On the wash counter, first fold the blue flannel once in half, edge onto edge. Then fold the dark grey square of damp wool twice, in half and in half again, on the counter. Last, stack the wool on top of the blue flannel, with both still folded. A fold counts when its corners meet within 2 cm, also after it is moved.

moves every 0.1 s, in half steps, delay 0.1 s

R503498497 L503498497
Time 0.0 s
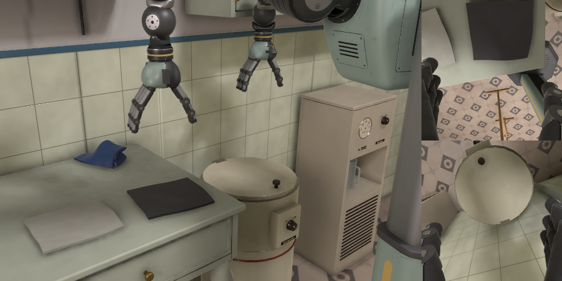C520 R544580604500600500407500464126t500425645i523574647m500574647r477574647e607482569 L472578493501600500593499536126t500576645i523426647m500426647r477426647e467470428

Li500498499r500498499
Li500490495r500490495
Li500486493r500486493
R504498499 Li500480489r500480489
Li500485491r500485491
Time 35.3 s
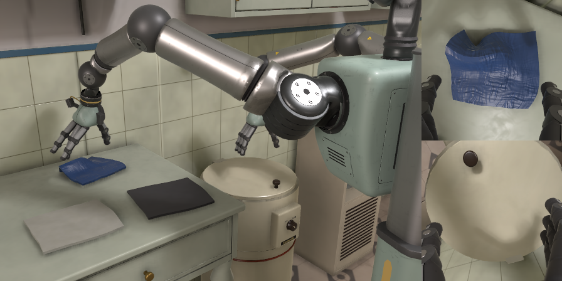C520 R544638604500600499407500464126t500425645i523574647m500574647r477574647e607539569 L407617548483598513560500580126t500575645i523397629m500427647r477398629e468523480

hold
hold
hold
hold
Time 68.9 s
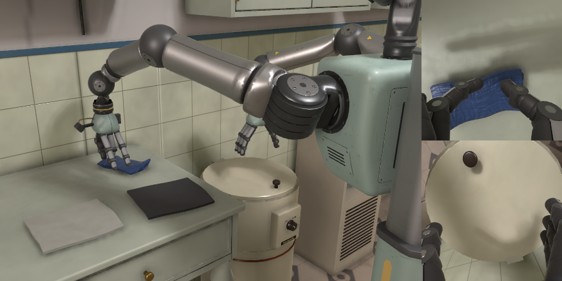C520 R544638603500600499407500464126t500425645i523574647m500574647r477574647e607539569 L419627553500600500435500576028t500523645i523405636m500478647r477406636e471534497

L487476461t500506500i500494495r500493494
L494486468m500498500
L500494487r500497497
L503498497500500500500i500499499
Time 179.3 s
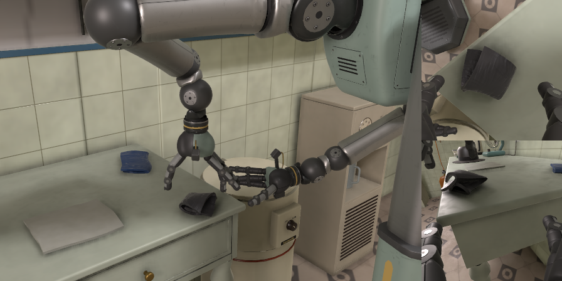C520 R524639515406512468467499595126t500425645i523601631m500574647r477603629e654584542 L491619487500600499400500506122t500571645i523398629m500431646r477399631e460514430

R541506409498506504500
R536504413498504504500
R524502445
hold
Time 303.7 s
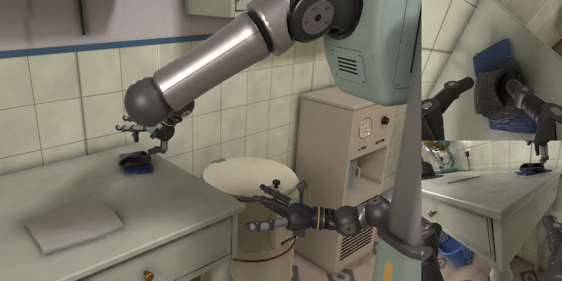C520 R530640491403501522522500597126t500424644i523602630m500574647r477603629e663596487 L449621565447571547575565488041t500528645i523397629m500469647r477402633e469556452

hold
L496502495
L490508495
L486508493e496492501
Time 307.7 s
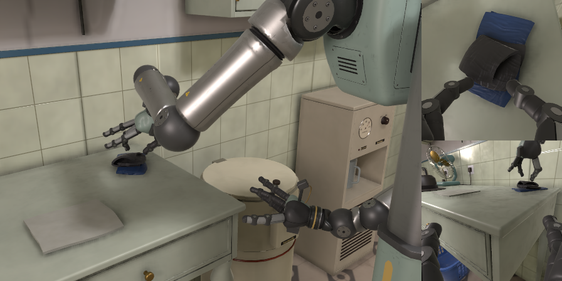C520 R528636493403488522523496597126t500424644i523602630m500574647r477603629e659596488 L444620553459588526587528540041t500528645i523397629m500469647r477402633e486575462

L502498493506468482500e572544568
L503502497508470482500e567534559
L501506502511470482500e555526542
L498512501511468482500e544518526
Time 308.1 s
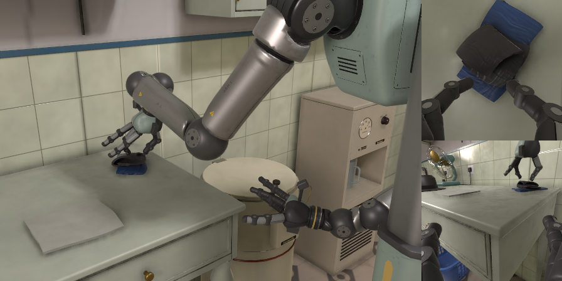C520 R528636493403488522523496597126t500424644i523602630m500574647r477603629e659596488 L444621552467592523578512561041t500528645i523397629m500469647r477402633e501584474

L498514501511472485500e531512508
L498512501506482492500e513508494
L497510500e498504486
L497506503e492500488
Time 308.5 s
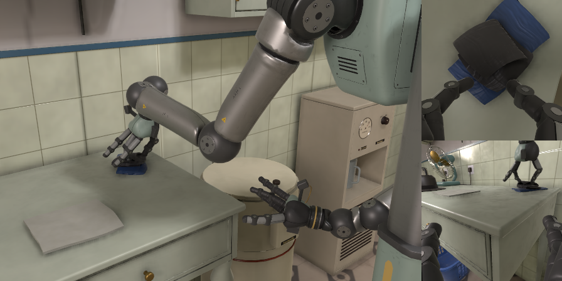C520 R528636493403488522523496597126t500424644i523602630m500574647r477603629e659596488 L443624552471593523569504572041t500528645i523397629m500469647r477402633e505585474

L495504504e491498492
L495500507e493498495
L497498505e497498500
hold
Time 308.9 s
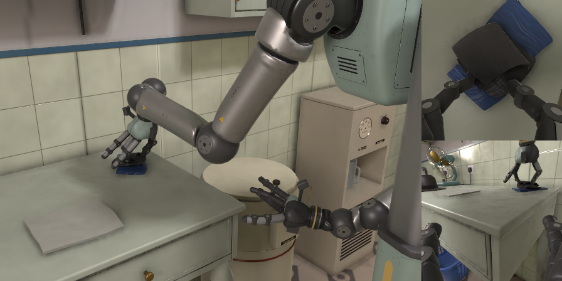C520 R528636493403488522523496597126t500424644i523602630m500574647r477603629e659596488 L442625554471593523569504572041t500528645i523397629m500469647r477402633e504585474

hold
hold
L500496503
L497496505
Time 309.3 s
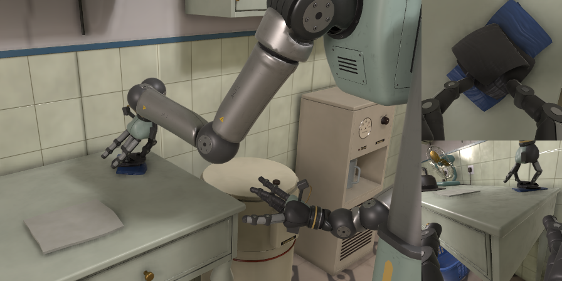C520 R528636493403488522523496597126t500424644i523602630m500574647r477603629e659596488 L442625554471593523569504572041t500528645i523397629m500469647r477402633e504585474

hold
hold
hold
Lt500496502m500504501
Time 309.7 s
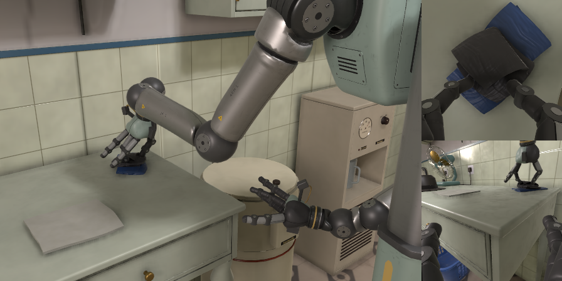C520 R528636493403488522523496597126t500424644i523602630m500574647r477603629e659596488 L441625555471593523569504572041t500528645i523397629m500469647r477402633e503585474

hold
Lt500495502m500505500
Lt500493501m500506500
Lt500492500m500506500
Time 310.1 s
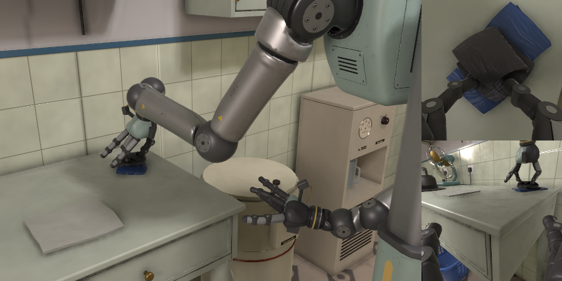C520 R528636493403488522523496597126t500424644i523602630m500574647r477603629e659596488 L441625555471593523569504572031t500523647i523397629m500474647r477402633e503585474

Lt500491499m500506499
Lt500491498
Lt500491498
hold
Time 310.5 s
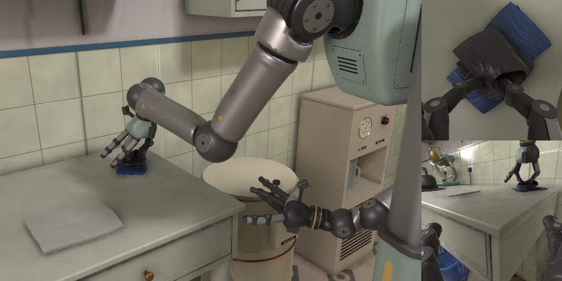C520 R528636493403488522523496597126t500424644i523602630m500574647r477603629e659596488 L441625555471593523569504572018t500515646i523397629m500479646r477402633e503585474

Lm500501500
hold
hold
hold
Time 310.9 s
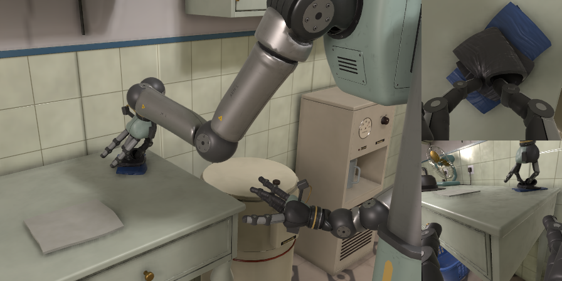C520 R528636493403488522523496597126t500424644i523602630m500574647r477603629e659596488 L441625555471593523569504572012t500510645i523397629m500480646r477402633e503585474

L503496500494504511500e494500487
L501494502486508520500
L503494500481512524500
L502494499481512524500
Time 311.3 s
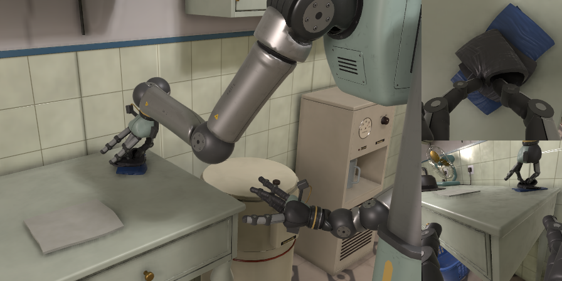C520 R528636493403488522523496597126t500424644i523602630m500574647r477603629e659596488 L441624555461591517572518567012t500510645i523397629m500480646r477402633e499583470

L502494499481510524500
L501494502481510524500
L503494503481512524500
L503494500483512523500
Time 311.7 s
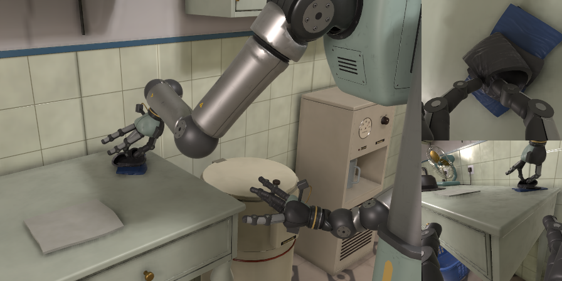C520 R528636493403488522523496597126t500424644i523602630m500574647r477603629e659596488 L441624555446584508572541556012t500510645i523397629m500480646r477402633e490578467

L503494500483510523500
L503494500481510524500
L501494502481510524500
L503496500489506515500
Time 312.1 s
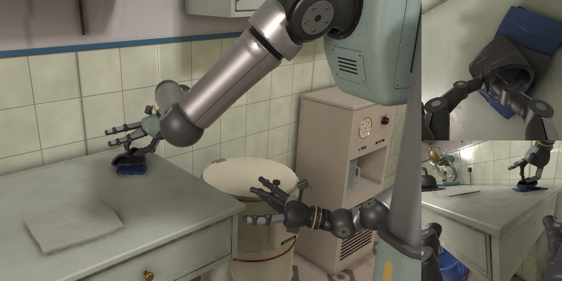C520 R528636493403488522523496597126t500424644i523602630m500574647r477603629e659596488 L441623555433575502567559545012t500510645i523397629m500480646r477402633e484573468

L502498499
hold
L503496497500500500500
hold
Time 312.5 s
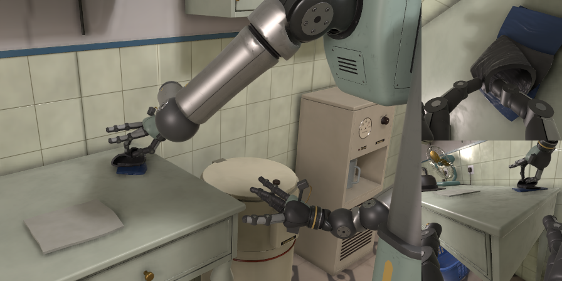C520 R528636493403488522523496597126t500424644i523602630m500574647r477603629e659596488 L440623555430572501565563542012t500510645i523397629m500480646r477402633e482570469

L503498500
L503498500
L507498499
L511498498
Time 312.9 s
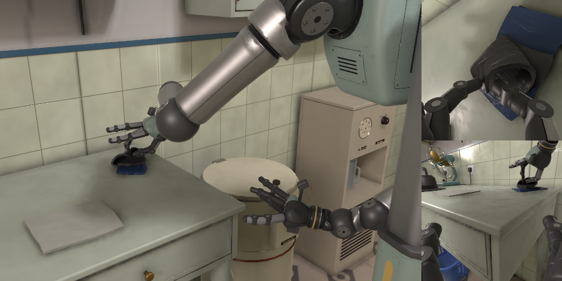C520 R528636493403488522523496597126t500424644i523602630m500574647r477603629e659596488 L441623555430572501565563542012t500510645i523397629m500480646r477402633e482570469

L513500497
L515500495
L516500494
L516498497
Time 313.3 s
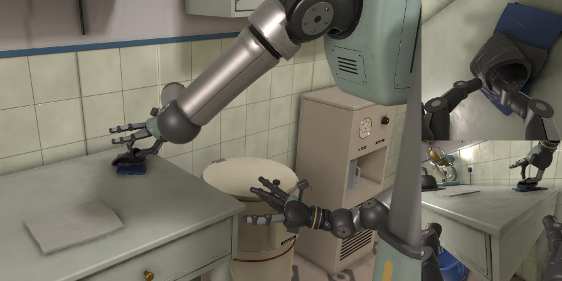C520 R528636493403488522523496597126t500424644i523602630m500574647r477603629e659596488 L444624555431572501565563542012t500510645i523397629m500480646r477402633e483571468

L516498497
L516500497
hold
hold
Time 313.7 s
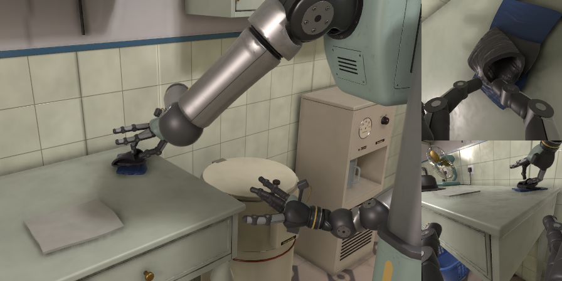C520 R528636493403488522523496597126t500424644i523602630m500574647r477603629e659596488 L446624554430572501565563542012t500510645i523397629m500480646r477402633e484572468

hold
Lt500505499m500495500
hold
Lt500506499m500495500
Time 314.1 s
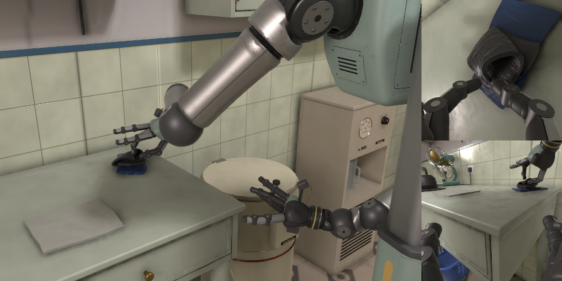C520 R528636493403488522523496597126t500424644i523602630m500574647r477603629e659596488 L446624554430572501565563542017t500513644i523397629m500477646r477402633e484572468

Lt500508500m500497500
Lt500509501m500498500
hold
hold
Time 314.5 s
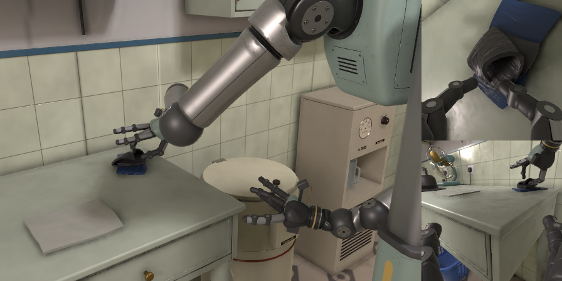C520 R528636493403488522523496597126t500424644i523602630m500574647r477603629e659596488 L446624554430572501565563542029t500521645i523397629m500474646r477402633e484572468

hold
hold
L503494497508490493500
L503492495515478487500
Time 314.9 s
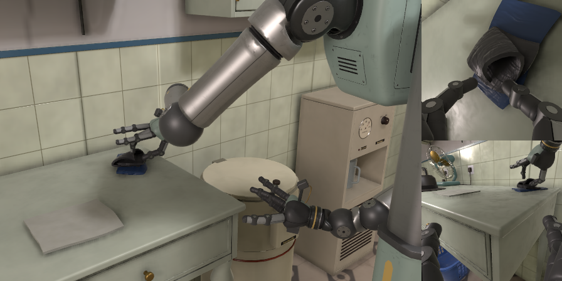C520 R528636493403488522523496597126t500424644i523602630m500574647r477603629e659596488 L446624554432573500565560546031t500522645i523397629m500474647r477402633e485573468

L502492493517474486500
L500492494517476486500
L499494496517476486500
L497496497515474484500
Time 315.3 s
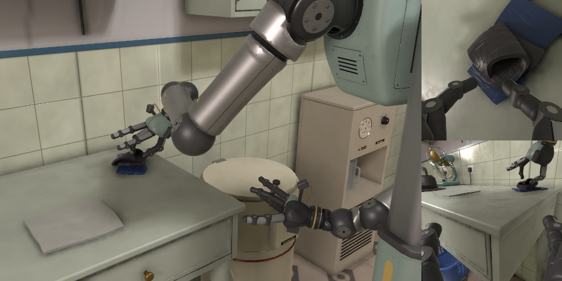C520 R528636493403488522523496597126t500424644i523602630m500574647r477603629e659596488 L446623553441581498561546565031t500523645i523397629m500474647r477402633e492579468

L497496497515474484500
L499496498518474484500
L497498497519476486500
L496498495519478486500
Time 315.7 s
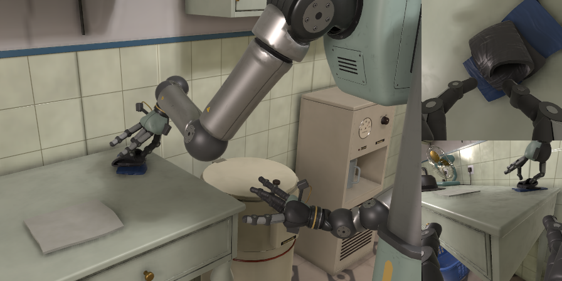C520 R528636493403488522523496597126t500424644i523602630m500574647r477603629e659596488 L445623553451587498553531579031t500523645i523397629m500474647r477402633e497582470

L496500498521478487500
L496504501522478489500
L493506501522478489500
L493508501521480490500
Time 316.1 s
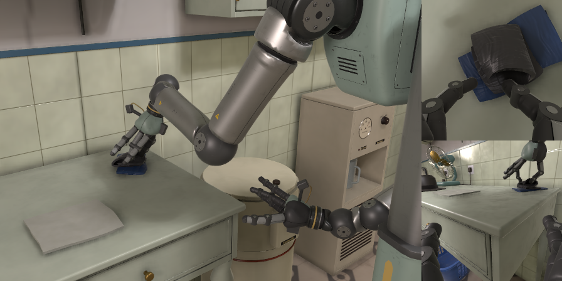C520 R528636493403488522523496597126t500424644i523602630m500574647r477603629e659596488 L443624553460591505541513590031t500523645i523397629m500474647r477402633e503585471

L491506502513488494500
L490502504
L490500504
L493498504500500500500
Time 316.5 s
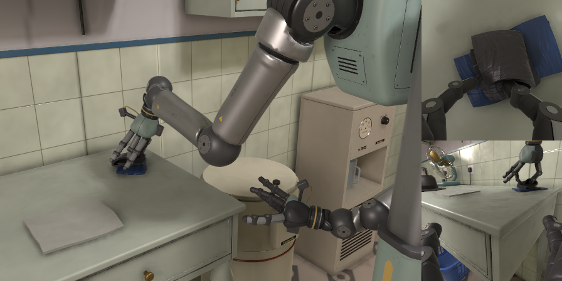C520 R528636493403488522523496597126t500424644i523602630m500574647r477603629e659596488 L441625554463592510534504594031t500523645i523397629m500474647r477402633e505586472

L496498501
hold
hold
hold
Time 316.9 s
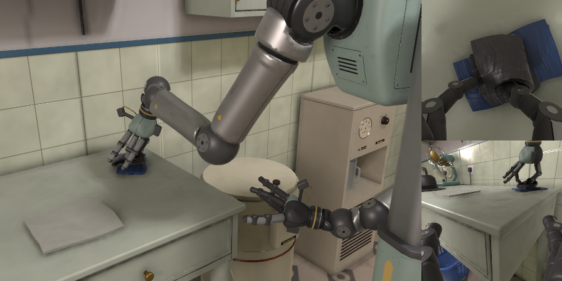C520 R528636493403488522523496597126t500424644i523602630m500574647r477603629e659596488 L440626554463593510534504594031t500523645i523397629m500474647r477402633e504586473

hold
L503492500489504512500
L504490502480506525500
L503490503477508528500
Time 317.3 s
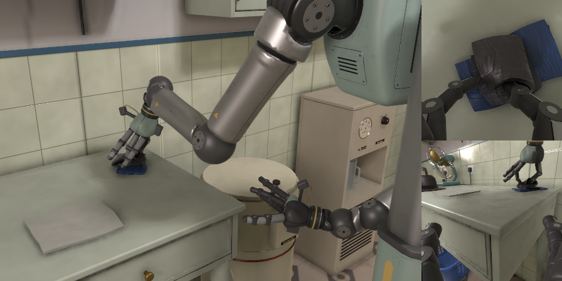C520 R528636493403488522523496597126t500424644i523602630m500574647r477603629e659596488 L440625554458590505536511593031t500523645i523397629m500474647r477402633e502585472

L501492502477508528500
L501492502477508528500
L501494502477508528500
L501494502477510528500
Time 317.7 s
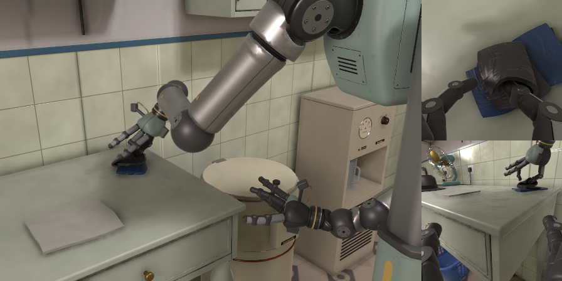C520 R528636493403488522523496597126t500424644i523602630m500574647r477603629e659596488 L440624555437577492536538585031t500523645i523397629m500474647r477402633e488575471

L498494501478508527500e465462517
L494496500486504517500
L495498497
L497498497
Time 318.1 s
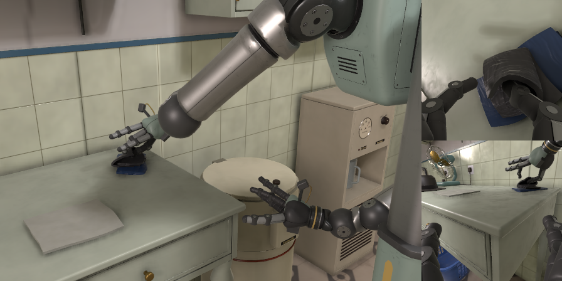C520 R528636493403488522523496597126t500424644i523602630m500574647r477603629e659596488 L438623555427567486533551579031t500523645i523397629m500474647r477402633e483570474

hold
hold
hold
hold
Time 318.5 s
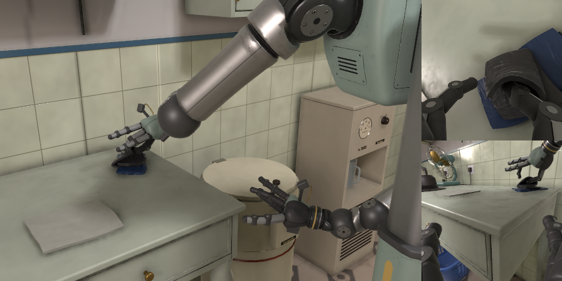C520 R528636492403488522523496597126t500424644i523602630m500574647r477603629e659596488 L438623555427568487533551579031t500523645i523397629m500474647r477402633e483570474

L503498500
L504498502
hold
hold
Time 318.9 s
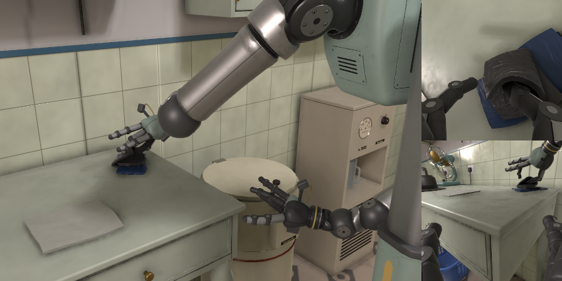C520 R528636493403488522523496597126t500424644i523602630m500574647r477603629e659596488 L438623555428568487533551579031t500523645i523397629m500474647r477402633e483570474

hold
hold
L504494502490512501500
L505492503482522500500
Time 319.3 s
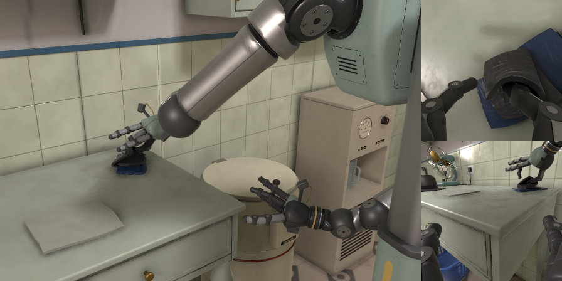C520 R528636493403488522523496597126t500424644i523602630m500574647r477603629e659596488 L438623556427567487534552578031t500523645i523397629m500474647r477402633e483570474

L507490505480524501500
L510492505480524501500
L512492505480526501500
L514494507481528503500
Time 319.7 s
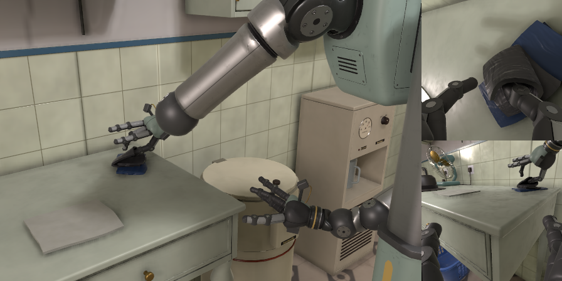C520 R528636493403488522523496597126t500424644i523602630m500574647r477603629e659596488 L440621557424565491548564559031t500523645i523397629m500474647r477402633e481568474

L515494508483528502500
L518494508483528502500
L518494508484526500500
L518492508487526498500
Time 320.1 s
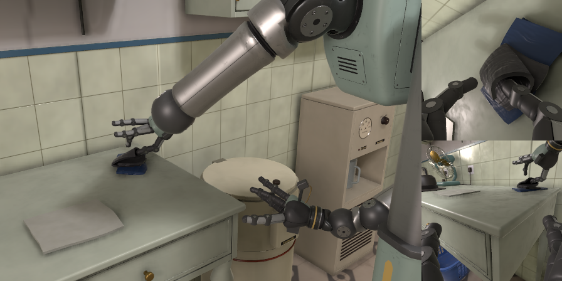C520 R528636493403488522523496597126t500424644i523602630m500574647r477603629e659596488 L443621559422563499558572539031t500523645i523397629m500474647r477402633e479566472

L519492510490526495500
L521494509492522497500
L515496505493514498500
hold
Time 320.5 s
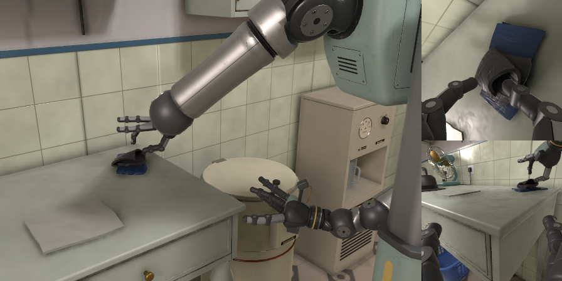C520 R528636492403488522523496597126t500424644i523602630m500574647r477603629e659596488 L446620561424565507564572525031t500523645i523397629m500474647r477402633e479566470

hold
hold
L502498499
hold
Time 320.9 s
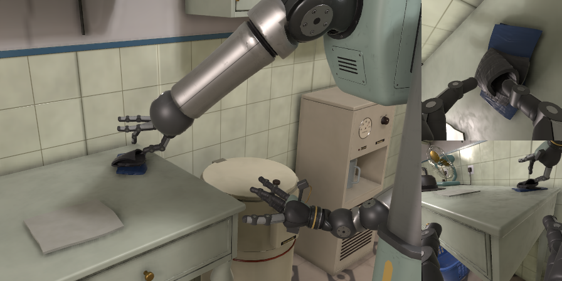C520 R528636493403488522523496597126t500424644i523602630m500574647r477603629e659596488 L446620562425565507565572524031t500523645i523397629m500474647r477402633e479567470

L502498499
hold
hold
L502496499i500503503m500494500r500497498
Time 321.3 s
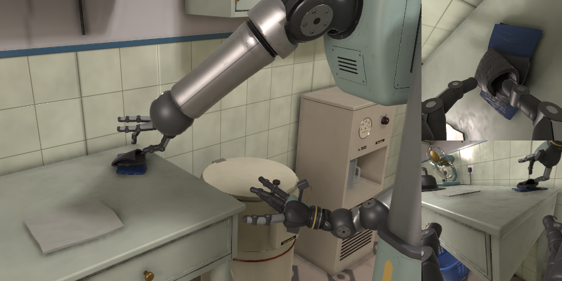C520 R528636493403488522523496597126t500424644i523602630m500574647r477603629e659596488 L446620562425565507565572524031t500523645i523397629m500474647r477402633e479567470

Li500507506m500492501r500502502
Lm500492501r500505504
Li500507506m500492501r500507506
Li500507505m500493500r500507505
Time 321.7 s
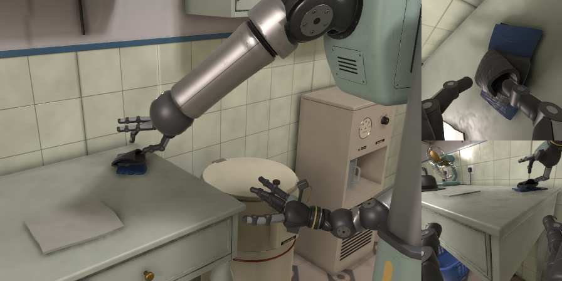C520 R528636493403488522523496597126t500424644i523602630m500574647r477603629e659596488 L446620562425565507565572524038t500523645i523403634m500467647r477404635e479567470

Li500507505m500494500r500507505
Li500507505m500494499r500503502
Li500508505m500494499
Li500508505m500494499
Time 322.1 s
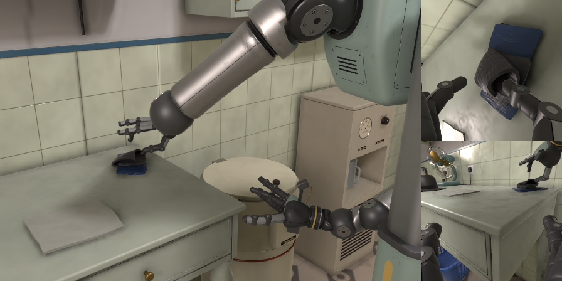C520 R528636493403488522523496597126t500424644i523602630m500574647r477603629e659596488 L446620562425565507565572524047t500523645i523412640m500458647r477413641e479567470

Li500505503
Li500504502
hold
L502498499500502500500i500502501
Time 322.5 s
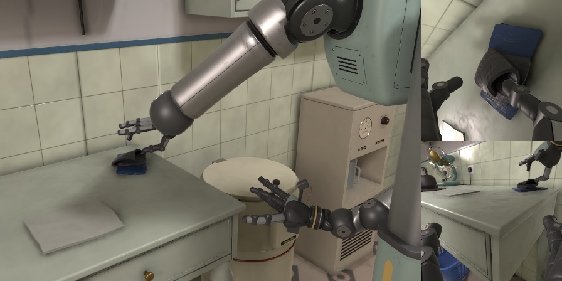C520 R528636493403488522523496597126t500424644i523602630m500574647r477603629e659596488 L446620562425565507565572524050t500523645i523418644m500455646r477414642e479567470

L502498496492514497500i500503501
L502498493483526493500
L500500494481530493500i500503501
L499498496481530493500i500503501
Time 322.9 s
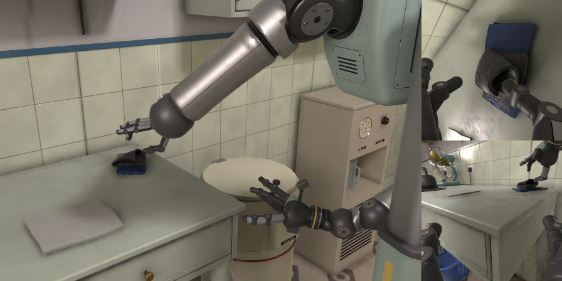C520 R528636493403488522523496597126t500424644i523602630m500574647r477603629e659596488 L446620561428568511569571510050t500523645i523421645m500454646r477414642e479567467

L496498495478530493500i500504501
L496500495478530493500i500504501
L493500498478530496500i500504501
L492500499477530498500i500504501
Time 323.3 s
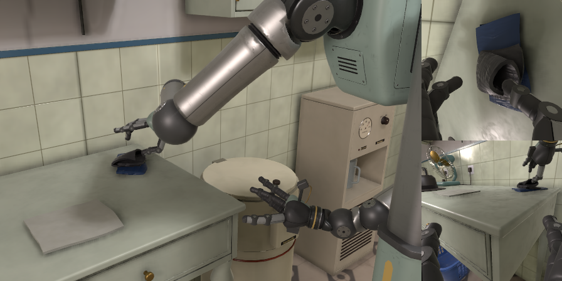C520 R528636493403488522523496597126t500424644i523602630m500574647r477603629e659596488 L445621560435574516572567482050t500523645i523426646m500454646r477414642e481570464

L487502503477530498500i500504501e491488513
L483504504479528500500i500504501e489484518
L483500504487516500500i500504501e491488513
L487500503i500504501
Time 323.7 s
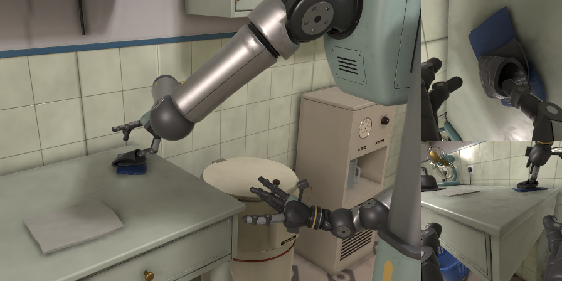C520 R528636493403488522523496597126t500424644i523602630m500574647r477603629e659596488 L441622561438577517565562456050t500523645i523431648m500454646r477414642e479568467

L489498502i500504501
L489496499
L489496496i500503500
L489498494
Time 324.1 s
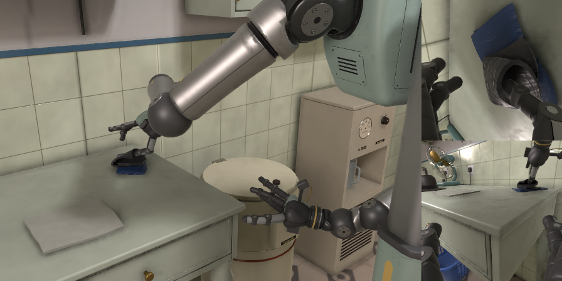C520 R528636493403488522523496597126t500424644i523602630m500574647r477603629e659596488 L438622562438577517565562456051t500523645i523435649m500454646r477414642e478566467

L489496494i500502500
L492496494i500503500
L496494490i500503500
L500494487i500503500
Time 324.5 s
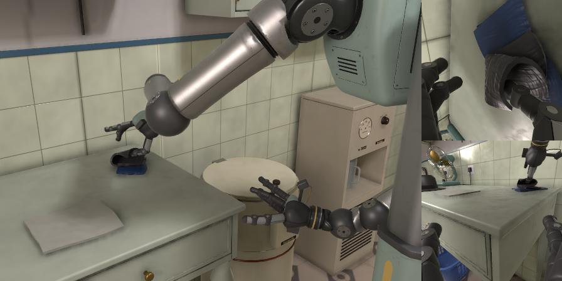C520 R528636493403488522523496597126t500424644i523602630m500574647r477603629e659596488 L436622561439577517565562456051t500523645i523438649m500454646r477414642e477566466

L499494490i500503500
Li500503500
Li500503500
Li500503500
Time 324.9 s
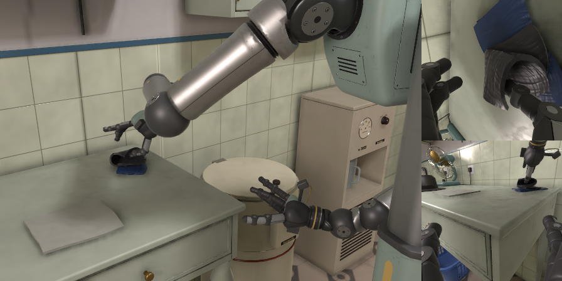C520 R528636493403488522523496597126t500424644i523602630m500574647r477603629e659596488 L435621559439577517565562456051t500523645i523442648m500454646r477414642e477566465

Li500503500
Lt500493500i500501499m500507500r500497498
Li500508501m500506501
Li500508501m500503502
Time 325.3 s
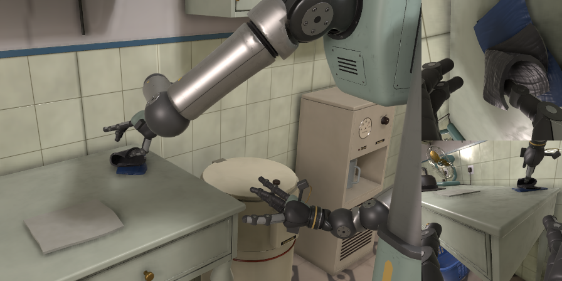C520 R528636493403488522523496597126t500424644i523602630m500574647r477603629e659596488 L435621559438577517565562456043t500519645i523446648m500459647r477413641e477566465

Lt500497500i500508501m500503502r500508504
Li500508500m500503501
Li500508500m500505501r500508504
Li500508500m500505501r500508504
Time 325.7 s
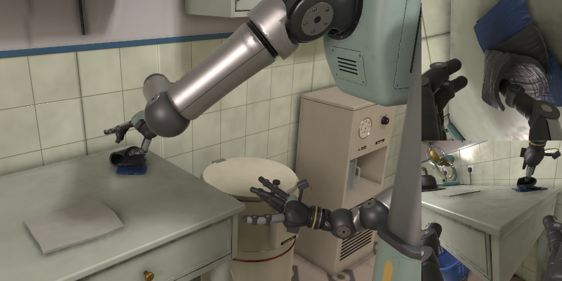C520 R528636493403488522523496597126t500424644i523602630m500574647r477603629e659596488 L435621559439577517565562456037t500516645i523456649m500462648r477425648e477566465

Li500508500m500505501r500506503
Li500508500m500506500r500505502
Li500508499m500506500r500505502
Li500508499m500506500r500505502
